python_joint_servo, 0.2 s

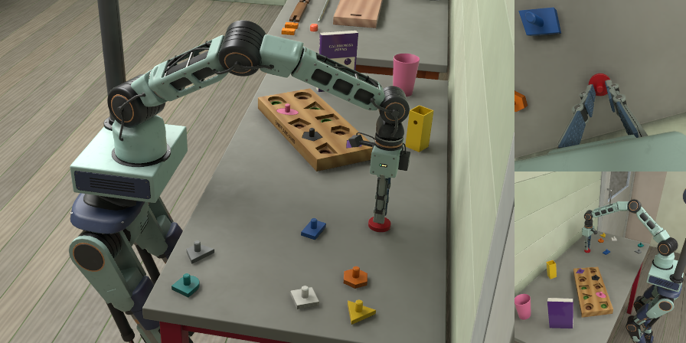R joints 20 52 30 69 -26 65 17, 646 -40 950, 0 0 -100, 10 100 0, 26. Torso joints 379. Base. Camera 677 -1547 1949, -19 84 -52, 98 22 1
arm.servo_j([0.354, 0.912, 0.530, 1.213, -0.461, 1.136, 0.293])
arm.gripper.move(0.026)
torso.move(0.379)
base.move(0.000, 0.000, 0.000)

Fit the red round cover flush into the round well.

arm.servo_j([0.354, 0.915, 0.527, 1.219, -0.463, 1.125, 0.296])
